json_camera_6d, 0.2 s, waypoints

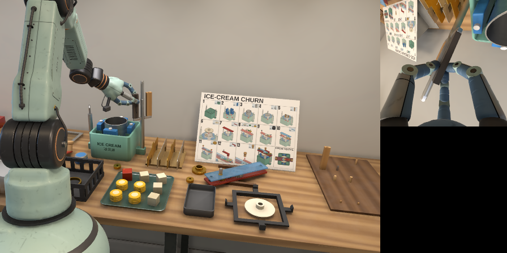R -226 -107 1319, 62 36 69, -60 -34 72, 10, tips 0 -16 146, 8 7 144, -9 8 144. Base. Camera 679, 5 -92 -39
{"arm": {"position": [-0.226, -0.107, 1.319], "rotation": [-0.500, 0.866, -0.003, -0.601, -0.345, 0.721], "gripper": 0.010, "thumb": [0.000, -0.016, 0.146], "index": [0.008, 0.007, 0.144], "middle": [-0.009, 0.008, 0.144]}, "base": [0.000, 0.000, 0.000]}

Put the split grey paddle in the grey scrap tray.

{"arm": {"position": [-0.226, -0.108, 1.319], "rotation": [-0.500, 0.866, -0.002, -0.601, -0.345, 0.721], "gripper": 0.000, "thumb": [0.000, -0.008, 0.143], "index": [0.007, 0.001, 0.143], "middle": [-0.007, 0.002, 0.143]}, "base": [0.000, 0.000, 0.000]}
